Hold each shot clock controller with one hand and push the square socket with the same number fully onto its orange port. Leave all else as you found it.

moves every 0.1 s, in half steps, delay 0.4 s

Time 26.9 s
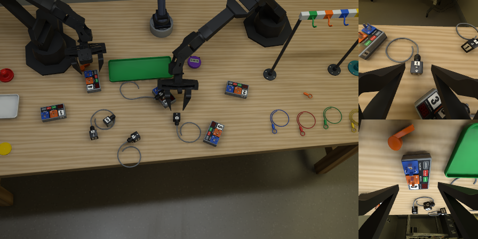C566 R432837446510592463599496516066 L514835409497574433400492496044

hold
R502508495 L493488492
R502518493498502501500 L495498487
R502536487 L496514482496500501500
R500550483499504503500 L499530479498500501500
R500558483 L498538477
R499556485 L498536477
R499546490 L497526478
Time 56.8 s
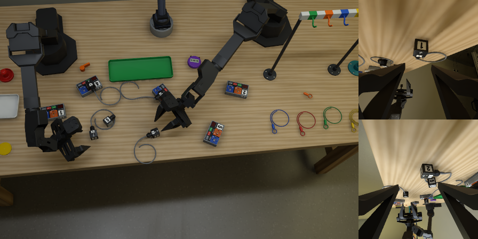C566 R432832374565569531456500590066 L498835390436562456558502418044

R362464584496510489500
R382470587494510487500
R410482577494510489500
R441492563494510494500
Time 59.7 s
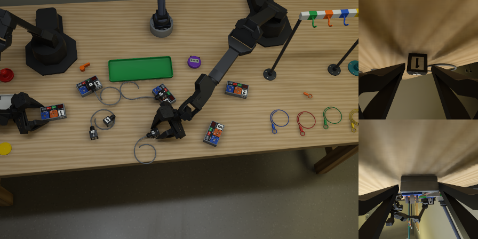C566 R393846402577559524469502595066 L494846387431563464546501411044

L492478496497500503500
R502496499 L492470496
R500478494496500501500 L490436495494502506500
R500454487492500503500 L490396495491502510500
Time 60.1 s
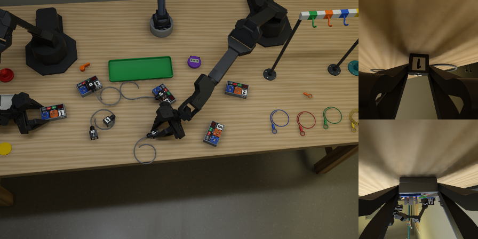C566 R393847402577559524469502595056 L493846387431563464546500411027

R505430484490500501500 L490368495
R516408478487498500500 L492338496
R541400473484496497500 L495310498491496510500
R573404466484494495500 L500304500492492507500
R608414458482492491500 L508310504497486503500
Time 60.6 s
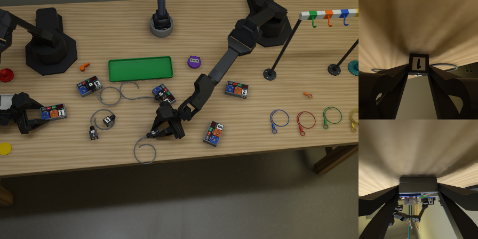C566 R393846402577558525469501595056 L493846387431563465546501411027

R639428454481492488500 L515324507497480499500
R656448457487492486500 L524340509499474496500
R665468458490496489500 L532356508499470496500
R667480457494502496500 L538376506499466496500
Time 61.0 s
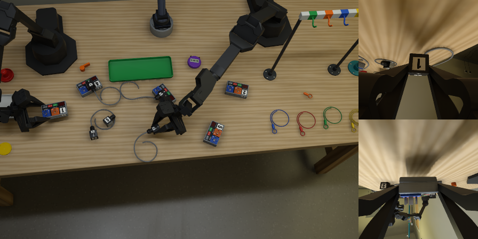C566 R398836400578558524468504595056 L494835387432565465548503412027

R668494453496508501500 L541392503497462497500
R668506446499516509500 L544412504495460498500
R669512444500522513500 L544424504491458499500
R670514446500528513500 L542428505490458501500
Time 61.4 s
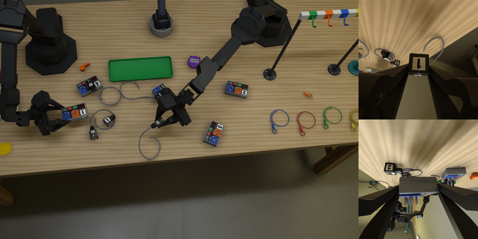C566 R420829394581554525465510593056 L498823388441571461560505420027

R672510453499532511500 L542426505487458505500
R674506465500534506500 L542422507483460506500
R676500477501534504500 L543420508480462509500
R678494489503534501500 L540422512478464510500
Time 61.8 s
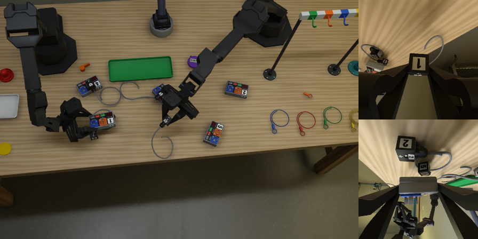C566 R445831387580557520471508595056 L505819388456575452577504436027

R680488499503534497500 L537426510477466512500
R678484513504534494500 L532438508477470512500
R674482525505534490500 L525450506475474515500
R660484534504532488500 L519464506475480515500
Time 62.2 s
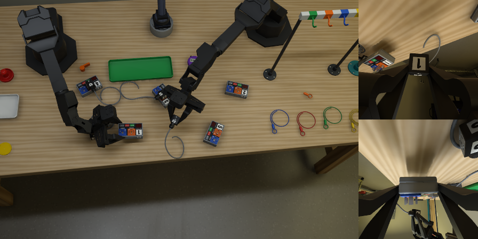C566 R471834382578562507488504599056 L512819389470575441590501456027

R640490536504528488500 L511478507478486516500
R606504531503522490500 L505506507483492512500
R576520523501516491500 L501532502488496508500
R541538513501510496500 L497534492489498506500
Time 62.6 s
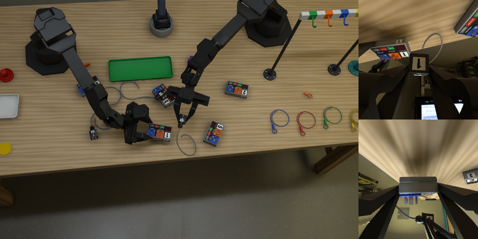C566 R497835383578562495508499600056 L518820390481570431597501475027

R517546507499506498500 L495534485493500505500
R505540502 L494532483
R502530499 L496518482
R502514499
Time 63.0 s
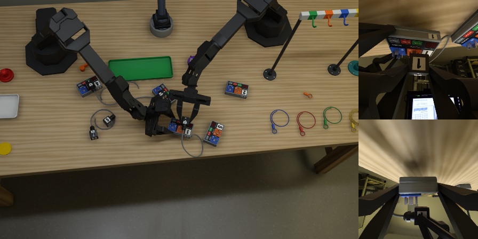C566 R515838389579559486520495598056 L520826391483564425598505483027

L497488486495500504500
hold
hold
hold
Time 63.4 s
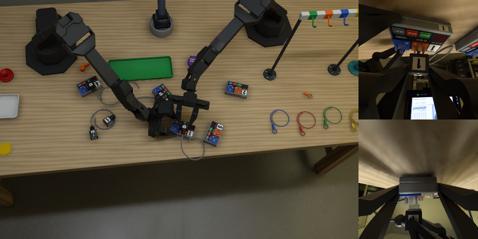C566 R517846390579559485522496597056 L520833389483563424598505483027

hold
hold
L497458492494502506500
L498438494490504508500
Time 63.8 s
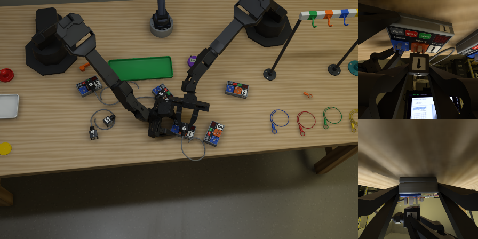C566 R517846390580559484523495597056 L520834389483563424598506483027

L496434495486510509500
L496432495484514508500
L496428495484516510500
L496430495484516508500
L496432495486514509500
L496434495488510508500
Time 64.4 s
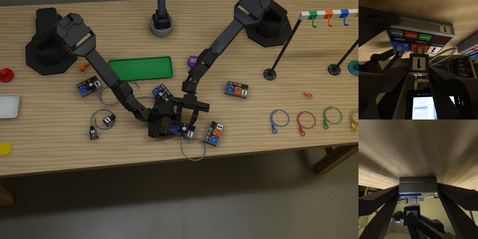C566 R517846390580559484523495597056 L520835389481562424598505480027

hold
hold
L499434496490502508500
hold
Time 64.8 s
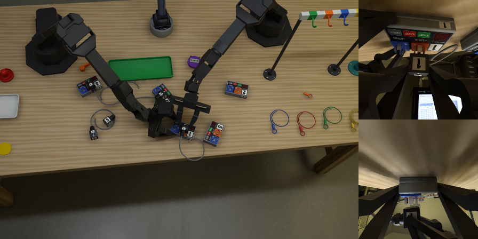C566 R517846390580559484523495597056 L519834389474559423596505472027

L498432494
hold
hold
L495444493492502507500
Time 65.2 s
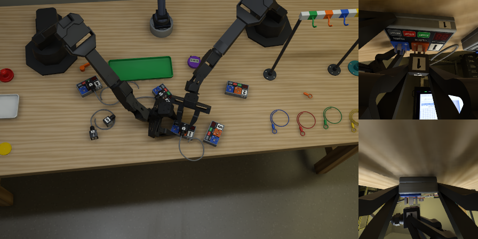C566 R517846390580559484523495597056 L519835389473559424595505470027

L495456491494502506500
L497470491497502503500
L497484492498502501500
L497490492
L497494492499500503500
L497494492
L498492494
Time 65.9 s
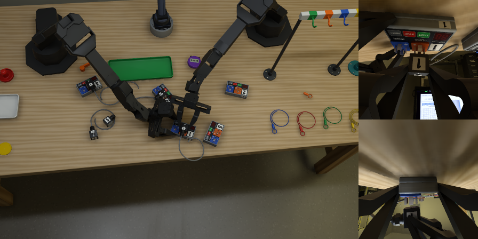C566 R517846390580559484523495597056 L519835389473559424595505470027

L499504496501500502500
L502518499502498499500
L505534502505498496500
L508544504507498495500
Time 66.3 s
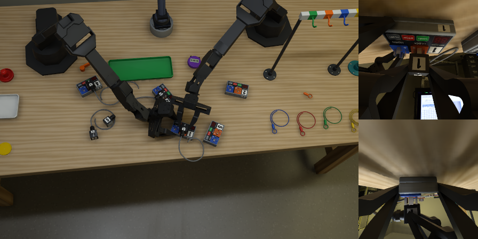C566 R517846390580559484523495597056 L519836389473560424595504469027

L508544504
hold
hold
hold
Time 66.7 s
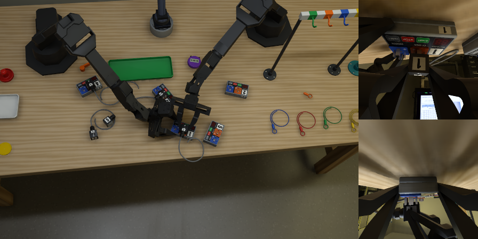C566 R517846390580559484523495597056 L519837389473560425595505469027

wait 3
L502500499500500500500
L495466498495500504515
L494458496
hold
L494456496493500505500
